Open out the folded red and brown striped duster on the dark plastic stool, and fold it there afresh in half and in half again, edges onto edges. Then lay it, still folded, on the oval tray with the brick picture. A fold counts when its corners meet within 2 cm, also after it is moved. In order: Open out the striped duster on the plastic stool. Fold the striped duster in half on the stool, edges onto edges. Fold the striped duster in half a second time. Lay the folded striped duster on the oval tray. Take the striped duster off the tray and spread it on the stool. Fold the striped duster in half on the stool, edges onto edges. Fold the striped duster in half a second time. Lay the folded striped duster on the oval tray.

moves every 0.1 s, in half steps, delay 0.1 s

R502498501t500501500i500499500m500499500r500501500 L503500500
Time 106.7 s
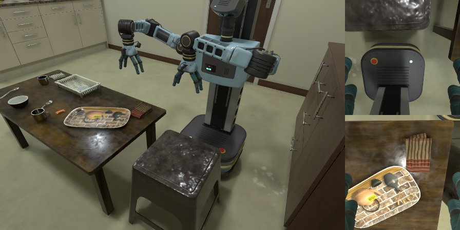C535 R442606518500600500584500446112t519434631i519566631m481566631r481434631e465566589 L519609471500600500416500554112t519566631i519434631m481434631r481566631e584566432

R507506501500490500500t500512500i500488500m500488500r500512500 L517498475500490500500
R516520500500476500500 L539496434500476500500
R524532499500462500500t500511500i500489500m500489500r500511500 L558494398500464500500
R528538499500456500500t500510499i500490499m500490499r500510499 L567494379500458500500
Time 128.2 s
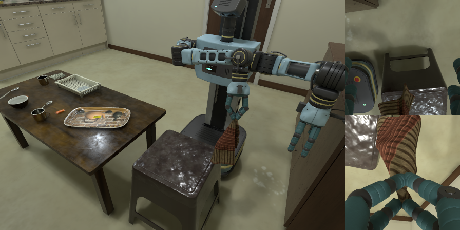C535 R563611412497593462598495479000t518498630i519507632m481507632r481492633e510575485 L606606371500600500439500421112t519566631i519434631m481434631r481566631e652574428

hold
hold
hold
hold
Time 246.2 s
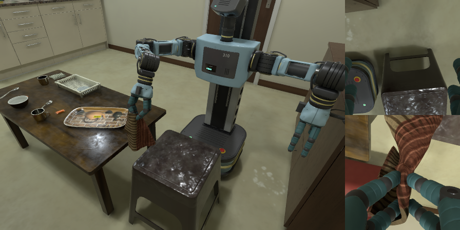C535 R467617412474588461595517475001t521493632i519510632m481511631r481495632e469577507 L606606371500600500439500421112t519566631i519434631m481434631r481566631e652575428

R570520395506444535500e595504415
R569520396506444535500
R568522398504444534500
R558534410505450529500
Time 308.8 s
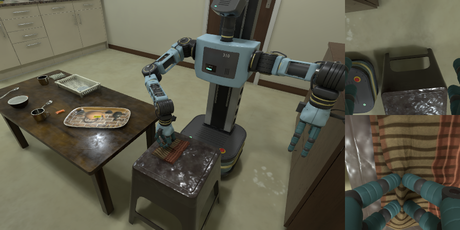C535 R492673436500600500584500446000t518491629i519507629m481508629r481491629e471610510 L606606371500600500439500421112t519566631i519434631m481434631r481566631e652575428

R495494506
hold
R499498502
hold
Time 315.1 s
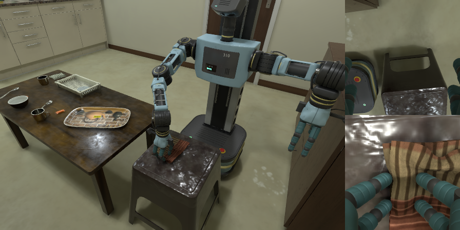C535 R490677421501600501556499583025t518482632i519523631m481522631r481480631e487607496 L607606371500600500439500421112t519566631i519434631m481434631r481566631e652575428

Rt500506500r500505500
Rt500505500r500505500
Rt500505500i500496500m500496500r500505500
Rt500505500m500496500r500505500
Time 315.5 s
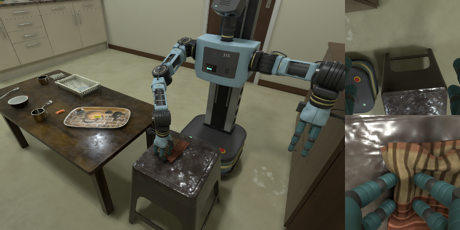C535 R490677421501600500556499583016t518488631i519520631m481520631r481485631e487607496 L607606371500600500439500421112t519566631i519434631m481434631r481566631e652575428

Rt500505500i500501500m500499500r500505500
Rt500505500m500501501r500505500
Rt500505500r500505500
Rt500506500i500502501r500506500
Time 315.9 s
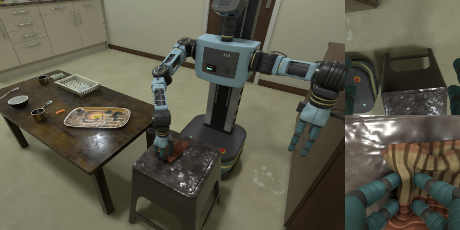C535 R490678421501600500556499583010t518494631i519520630m481519631r481490631e487607496 L607606371500600500439500421112t519566631i519434631m481434631r481566631e652575428

Rt500506500r500506500
Ri500502501r500506499
Rr500507499
Rt500512494i500486496m500485495r500516492
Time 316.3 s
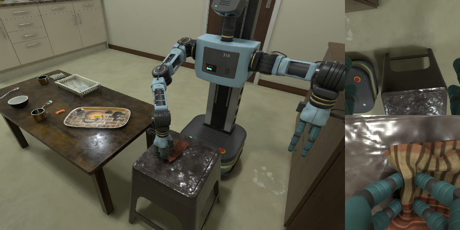C535 R490677421501600500556500583008t518498632i519521630m481520631r481494632e487607496 L607606371500600500439500421112t519566631i519434631m481434631r481566631e652575428

Rt500520487i500472488m500471487r500529481
Rt500527480i500461478m500460476r500537469
Rt500525482r500534471
Rt500523483
Rm500462477r500533473
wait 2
R503492510491500508500
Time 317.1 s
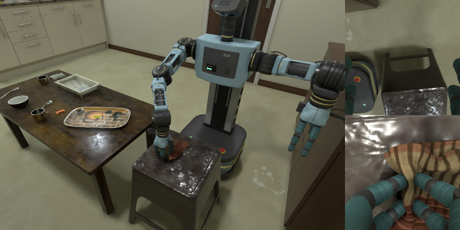C535 R490678421501600500556499583002t518501630i519520630m481518630r481499630e487607496 L607606371500600500439500421112t519566631i519434631m481434631r481566631e652575428

R509474517483500512500e439490539
R515456527476500517500
R518448529476500514500
R513460523484500510500i500463479
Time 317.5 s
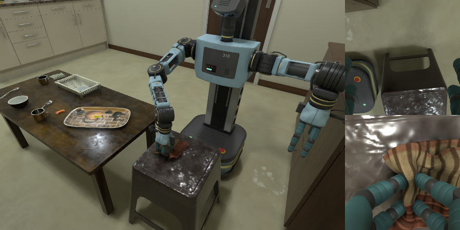C535 R492673423494599491555511583002t518501630i519519630m481518630r481499630e476605503 L606606371500600500439500421112t519566631i519434631m481434631r481566631e652575428

R507478513r500533472
hold
hold
hold
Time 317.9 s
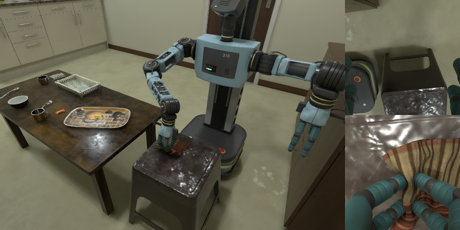C535 R493670425490599486555517582002t518501630i519519630m481518630r481499630e474604505 L606606371500600500439500421112t519566631i519434631m481434631r481566631e652575428

R507492513485500509500
R515486527474500517500
R523484539463500524500
R528486542463500524500
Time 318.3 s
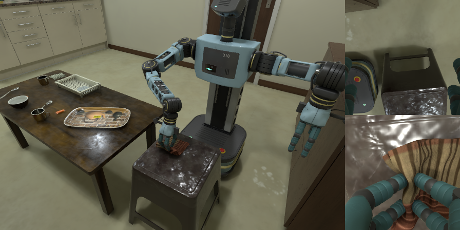C535 R494668427484596477553528580002t518501630i519519630m481518630r481499630e469604510 L606606371500600500439500421112t519566631i519434631m481434631r481566631e652575428

R531492548463500524500
R535500553466500521500m500463478
R539510561470500519500
R543518565474500517500
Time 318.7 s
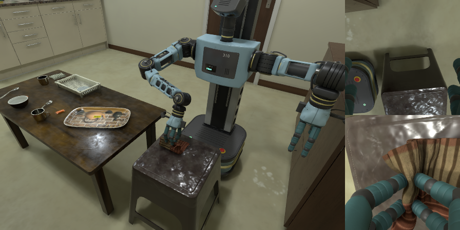C535 R499667435471586457548551571002t518501630i519519629m481517630r481498631e465606516 L606606371500600500439500421112t519566631i519434631m481434631r481566631e652575428

R545524566475500516500
R543526565479500514500
R530518546485500509500
Rr500535471
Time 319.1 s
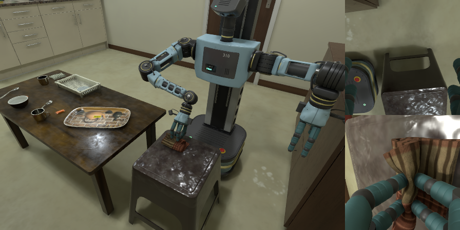C535 R507670446464576446542565563002t518501630i519519629m481516630r481497631e466611518 L606606371500600500439500421112t519566631i519434631m481434631r481566631e652575428

hold
hold
hold
R491502488
R484502478
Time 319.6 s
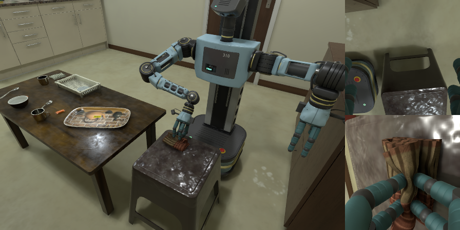C535 R508671447463575445542566562002t518501630i519519629m481516630r481497631e466612518 L606606371500600500439500421112t519566631i519434631m481434631r481566631e652575428

R484502478
hold
hold
hold
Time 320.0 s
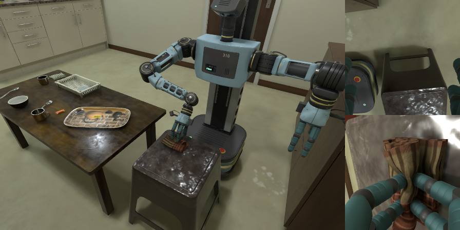C535 R506671444463575445542566562002t518501630i519519629m481516630r481497631e466611518 L606606371500600500439500421112t519566631i519434631m481434631r481566631e652575428

hold
R497500498
R495500493
hold
R497498498
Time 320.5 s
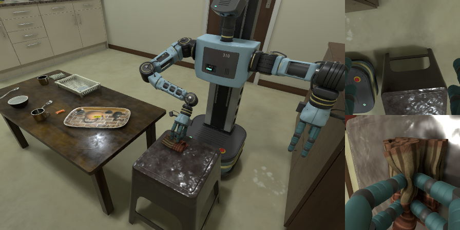C535 R505672443463575445542566562002t518501630i519519629m481516630r481497631e466611518 L606606371500600500439500421112t519566631i519434631m481434631r481566631e652575428

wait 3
Rt500520485i500467482m500467481r500531475
Rt500504494i500480492m500482492r500513489
Rt500484500i500498500m500500499r500489499
Rt500478501i500505502m500507502r500481500
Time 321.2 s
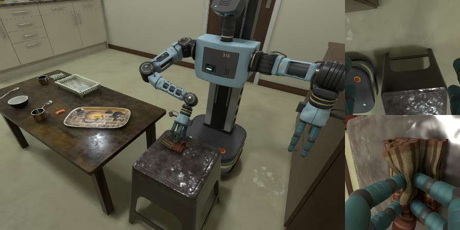C535 R505671443463575445542566562005t518496629i519517629m481516630r481494630e466611518 L606606371500600500439500421112t519566631i519434631m481434631r481566631e652575428

Rt500477501i500508502m500508501r500479500
Rt500485501m500509502
Rt500495500i500503501m500504501r500494500
Rt500501500
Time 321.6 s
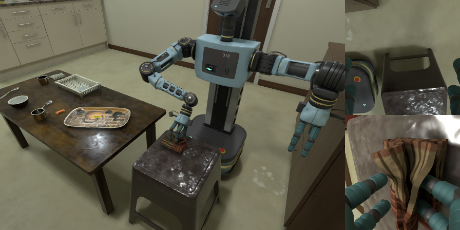C535 R505671443463575445542567562033t518474631i519523631m481524631r481475630e466611518 L606606371500600500439500421112t519566631i519434631m481434631r481566631e652575428

Rt500505499i500492498m500492498r500507499
Rt500511497i500482494m500482494r500517495
Rt500502500i500495499m500495499r500504500
Rt500506499i500491498m500491498r500509498
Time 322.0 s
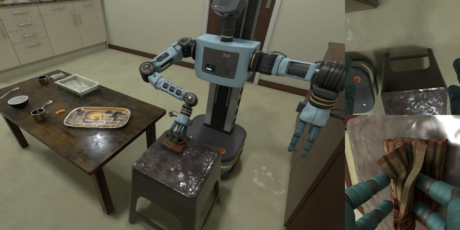C535 R505671443463575445542567562015t518482629i519513628m481513628r481486628e466611518 L606606371500600500439500421112t519566631i519434631m481434631r481566631e652575428

Rt500506499i500492498m500493498r500507498
Rt500505499i500495499m500495499r500505499
Rt500502500i500498500m500499500r500501500
Ri500501501m500501501r500498501
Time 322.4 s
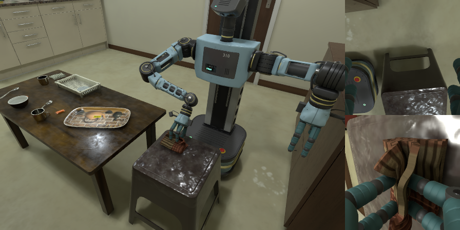C535 R505671443463575445542567562009t518485629i519510628m481511628r481488628e466611518 L606606371500600500439500421112t519566631i519434631m481434631r481566631e652575428

Rt500500501i500502501m500502501r500498501
Rt500499501m500502502r500497502
Ri500502501m500502501
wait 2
R497498500511500493500r500499500
R497498498521500486500t500499500i500503501m500503501r500498500
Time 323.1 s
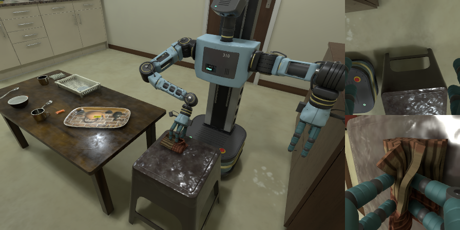C535 R505672443464576446542566563014t518483631i519513630m481513630r481484631e466611518 L606606371500600500439500421112t519566631i519434631m481434631r481566631e652575428

R495498496530500481500t500496500i500507501m500507501r500495500
R497498498533500478500t500494501i500510501m500509501r500493501
R497496498534500476500t500494501m500508501
R498496496533500478500m500505500
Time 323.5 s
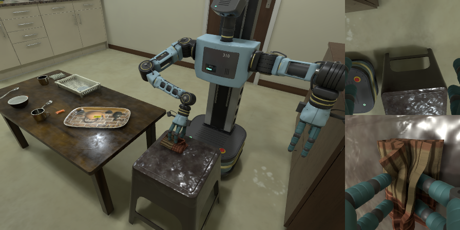C535 R504672443474588461549547573027t518478631i519521631m481521631r481479631e465608517 L606606371500600500439500421112t519566631i519434631m481434631r481566631e652575428

R500496497522500484500r500498500
R500498500512500491500
hold
hold
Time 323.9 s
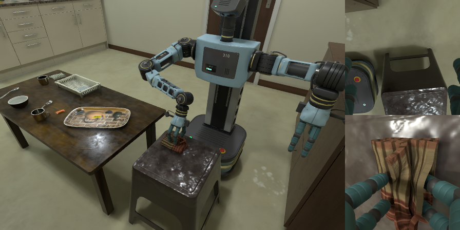C535 R505671442480593471552536578031t518476632i519523631m481523631r481477631e466607516 L606606371500600500439500421112t519566631i519434631m481434631r481566631e652575428

hold
R507500511508500493500
R512502520517500488500
R519502528521500486500
R519502530517500488500
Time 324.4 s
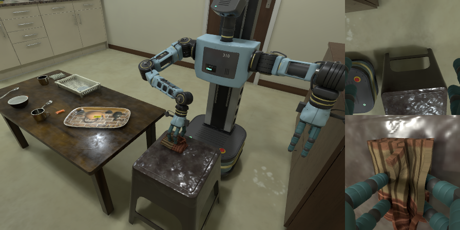C535 R506672444484596476553529579031t518476632i519523631m481523631r481477631e466607515 L606606371500600500439500421112t519566631i519434631m481434631r481566631e652575428

R519502530515500491500e498494499
R518500529512500491500e497494500
R512500520e498494499
R506500512e500500500
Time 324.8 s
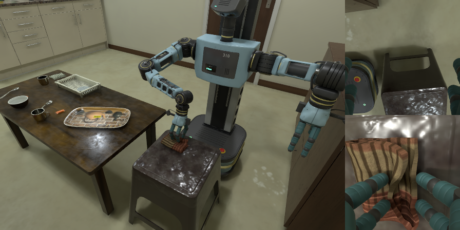C535 R509672449489598484555519582031t518476632i519523631m481523631r481477631e466607516 L606606371500600500439500421112t519566631i519434631m481434631r481566631e652575428

R501500506501500498500e500500500
Re500500500
hold
R500498500
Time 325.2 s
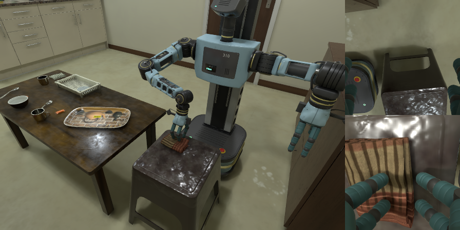C535 R510672450491598485555517582031t518476632i519523631m481523631r481477631e465607516 L606606371500600500439500421112t519566631i519434631m481434631r481566631e652575428

R500492500501500498500t500495500i500506500m500506500r500494500
R499472502507504495500
R499454502512512491500m500505500
R496454502510530490500
R496466499506546492500
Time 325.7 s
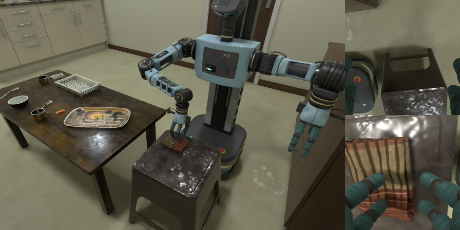C535 R510668450493599490559512580041t518472632i519529631m481529631r481471631e465605515 L606606371500600500439500421112t519566631i519434631m481434631r481566631e652575428

R494478501502558494500
R493482499501562496500
R494482498501564496500
R494482498501564496500
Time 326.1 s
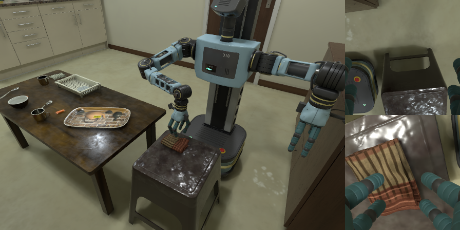C535 R509663450494600494582508556042t518471632i519529631m481529631r481471631e466605515 L606606371500600500439500421112t519566631i519434631m481434631r481566631e652575428

R494482498501564496500
R493482499501564496500
R491480498501564496500
R491482498501564496500
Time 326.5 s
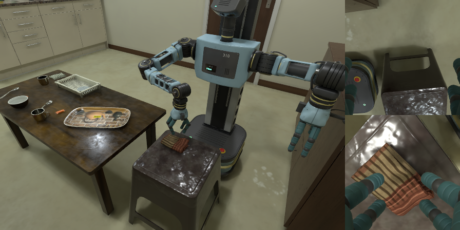C535 R508660450495600497598506521042t518471632i519529631m481529631r481471631e466606514 L606606371500600500439500421112t519566631i519434631m481434631r481566631e652575428

R492482497501564496500
R493482499502564494500
R493480499502564494500
R493482499501564496500
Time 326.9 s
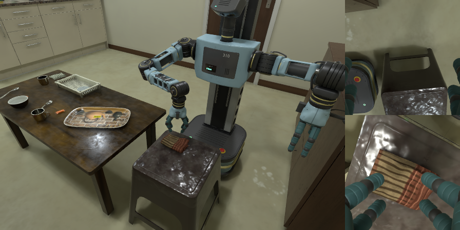C535 R506657449497600499598502483042t518471632i519529631m481529631r481471631e467606514 L606606371500600500439500421112t519566631i519434631m481434631r481566631e652575428

R491482498501564496500
R493484499500558497500
R496488499500540497500
hold
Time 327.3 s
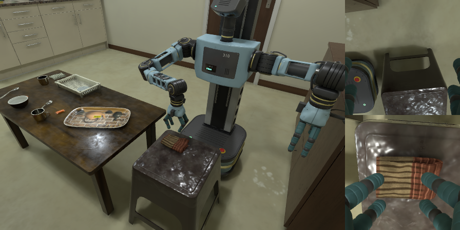C535 R505654449500600500586500448042t518471632i519529631m481529631r481471631e467607514 L606606371500600500439500421112t519566631i519434631m481434631r481566631e652575428

hold
hold
R499502502
R495524496
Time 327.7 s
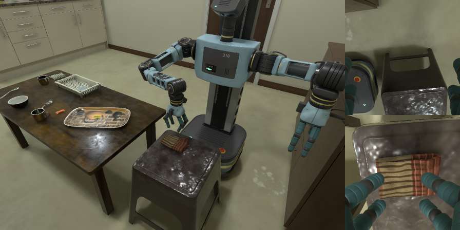C535 R505654448500600500583500444042t518471632i519529631m481529631r481471631e467607514 L606606371500600500439500421112t519566631i519434631m481434631r481566631e652575428

R492548491e506510499
R488566486
R488570486
R490570484
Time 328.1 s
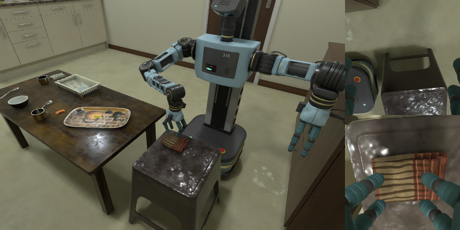C535 R504664446500600500583500444042t518471632i519529631m481529631r481471631e468609514 L606606371500600500439500421112t519566631i519434631m481434631r481566631e652575428

R491568488
R495556491
R495544496
R497524500
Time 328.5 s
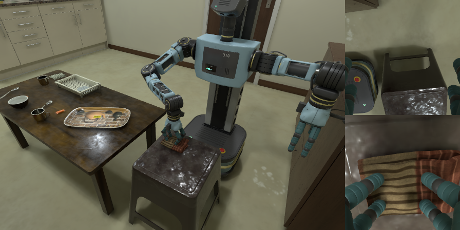C535 R502674444500600500583500444042t518471632i519529631m481529631r481471631e470613513 L606606371500600500439500421112t519566631i519434631m481434631r481566631e652575428

R499512502
hold
Rt501499499m500502501
hold
Rt500505500i500495500m500496501r500505501
Rt500504500r500505500
